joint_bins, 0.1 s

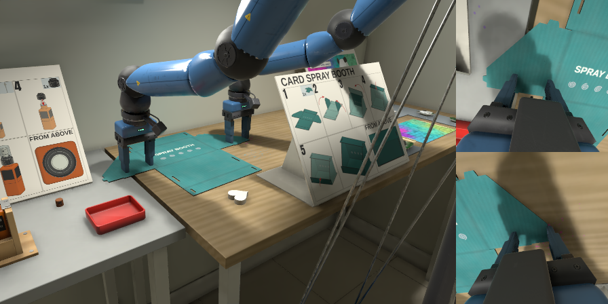R joints -19 33 42 0 -75 20, 574 -40 15, 0 0 -100, -1 -100 0, 60. L joints 11 26 53 1 -73 -12, 593 310 16, 11 0 -99, -2 -100 0, 60. Torso joints 778. Base. Camera -185 698 410, 68 -62 -39, -67 -74 2

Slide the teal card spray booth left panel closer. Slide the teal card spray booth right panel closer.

131 128 129 128 127 124 163 125 125 132 127 126 134 163 128 128 128 128
